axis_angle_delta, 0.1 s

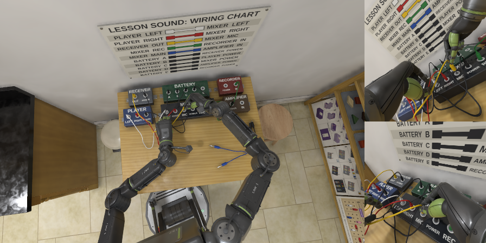R 594 -303 935, 5 62 -78, 100 -8 0, 0, tips 15 38 126, 17 52 126, 6 45 63, -11 43 56, -22 41 51. L 543 -184 955, 47 -13 -87, -84 22 -49, 6, tips 15 -31 125, 16 -62 125, 6 -44 75, -10 -40 66, -21 -39 59. Base. Camera 314 -173 1965, 20 -8 -98, -38 -93 0

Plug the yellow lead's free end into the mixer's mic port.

right position: 0.0 0.0 -0.6; thumb: 0.1 1.9 -0.7; index: 0.2 -1.7 -0.6; middle: 0.0 0.0 0.1; ring: 0.0 0.0 0.0; little: 0.0 0.0 0.0
left position: 0.0 0.0 0.0; thumb: 0.0 0.0 0.0; index: 0.0 0.0 0.0; middle: 0.0 0.0 0.0; ring: 0.0 0.0 0.0; little: 0.0 0.0 0.0
base: 0.0 0.0 0.0
